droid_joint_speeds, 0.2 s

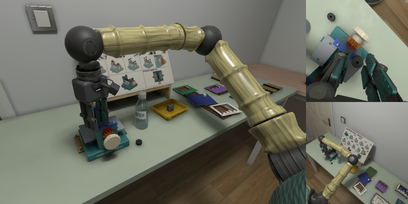R joints 132 39 68 103 -58 -89 -109, 680 -131 151, 0 0 -100, 24 97 0, 32. Torso joints 396. Base. Camera 395 201 458, 25 -83 -49, -95 -31 5

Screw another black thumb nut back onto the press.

[-0.25, 0.07, 0.34, 0.01, -0.16, -0.19, -1.94, 0.71, 0.001, 0.000, 0.000, 0.00]
